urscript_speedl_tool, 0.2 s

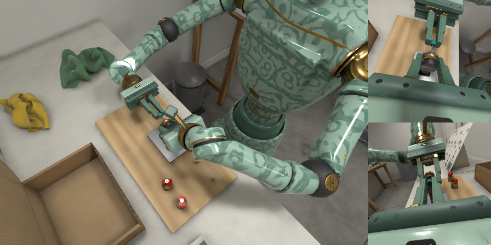R -66 552 368, 63 -2 -77, -77 0 -63, 11. L -37 567 333, -48 64 60, 78 0 62, 33. Base. Camera 697, 2 85 52, 100 -2 0

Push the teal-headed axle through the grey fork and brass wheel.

speedl(in_tool([0.002, -0.001, 0.033, 0.00, 0.00, 0.00]), a=5) # right
rq_move(255) # right
speedl(in_tool([0.000, 0.000, 0.000, 0.00, 0.00, 0.00]), a=5) # left
rq_move(200) # left
set_base([0.000, 0.000, 0.00])
